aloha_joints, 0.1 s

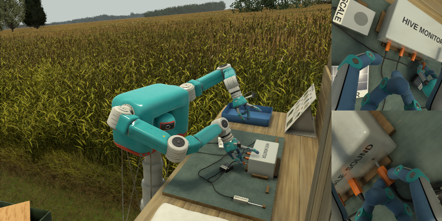R joints 75 5 -63 81 -143 86 68, 507 103 63, 54 14 -83, -80 -22 -56, 66, tips 0 -97 106, 11 0 122, 0 -17 79, -10 0 122. L joints 89 93 -70 134 -96 71 60, 426 309 214, 51 -5 -86, 85 -8 52, 67, tips 0 98 106, 18 0 123, 0 17 79, -19 0 123. Torso joints 449. Base. Camera 1024 -1123 783, -60 73 -33, 77 63 0
[1.553, 1.628, -1.228, 2.341, -1.677, 1.232, 1.047, 0.53, 0.000, 0.098, 0.106, 0.018, 0.000, 0.123, 0.000, 0.017, 0.079, -0.019, 0.000, 0.123, 1.307, 0.087, -1.093, 1.408, -2.500, 1.509, 1.181, 0.52, 0.000, -0.097, 0.106, 0.011, 0.000, 0.122, 0.000, -0.017, 0.079, -0.010, 0.000, 0.122, 0.449, 0.000, 0.000, 0.000]

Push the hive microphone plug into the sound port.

[1.553, 1.628, -1.228, 2.341, -1.677, 1.232, 1.047, 0.54, 0.000, 0.098, 0.105, 0.019, 0.000, 0.124, 0.000, 0.017, 0.079, -0.018, 0.000, 0.123, 1.313, 0.083, -1.091, 1.388, -2.498, 1.498, 1.171, 0.52, 0.000, -0.098, 0.105, -0.005, 0.000, 0.113, 0.000, -0.017, 0.079, 0.006, 0.000, 0.112, 0.449, 0.000, 0.000, 0.000]
